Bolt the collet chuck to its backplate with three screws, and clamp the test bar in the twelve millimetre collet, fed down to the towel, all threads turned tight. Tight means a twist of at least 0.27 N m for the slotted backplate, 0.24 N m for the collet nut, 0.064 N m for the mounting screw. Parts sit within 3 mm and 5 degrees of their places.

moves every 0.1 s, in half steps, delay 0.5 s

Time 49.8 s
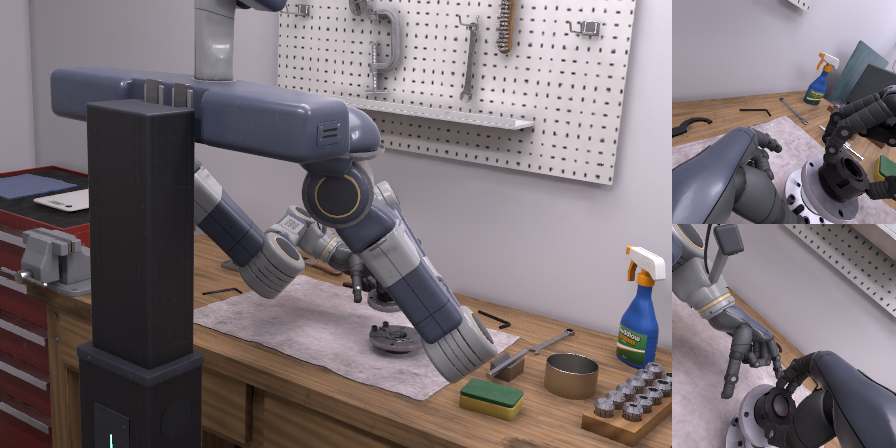C514 R532636653503598517543483589042t515518624i524574625m506576626r490543556l478542551e552629561 L530648669538558427411500454067t515509624i516398625m506456575r490460566l479461560e476620621

R497514499e496502495
R497508499e498502496
R497502499e499502498
Re501500502
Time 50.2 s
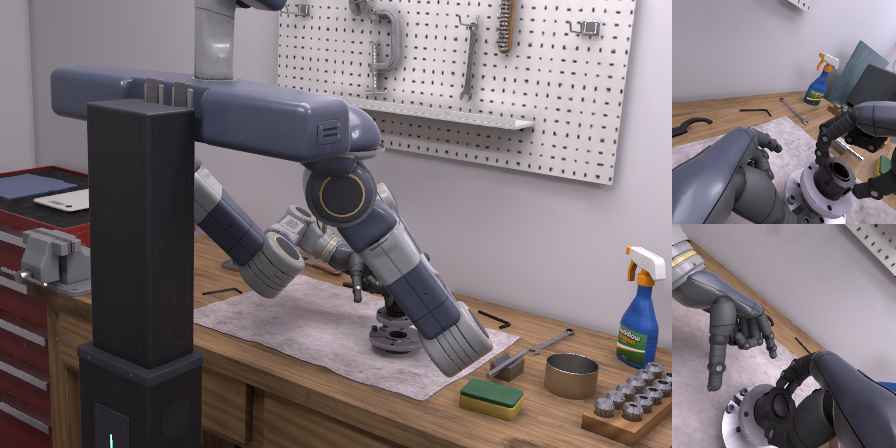C514 R537643652502600504560495580042t515518624i524574625m506576626r490543556l478542551e551630566 L530649669538558427411500454067t515509624i516398625m506456575r490460566l479461560e476620621

hold
hold
hold
hold
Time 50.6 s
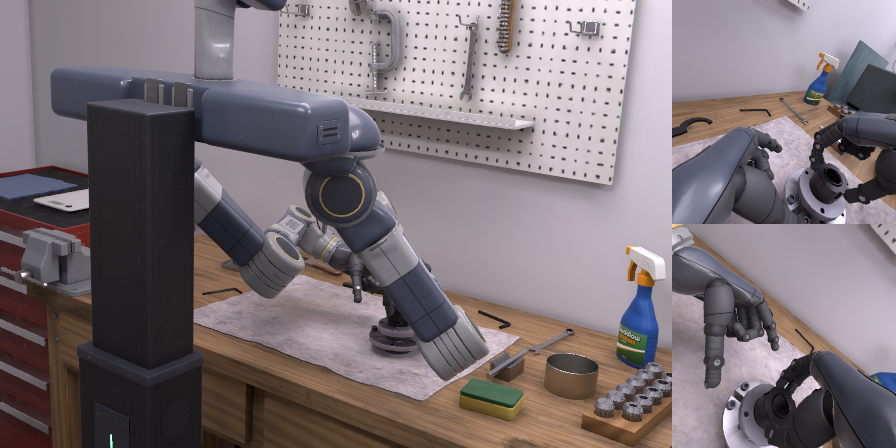C514 R537648652502600502563497578042t515518624i524574625m506576626r490543556l478542551e550631565 L530649669538558427411500454067t515509624i516398625m506456575r490460566l479461560e476620621

R496494500 L496498500
hold
hold
R497494499
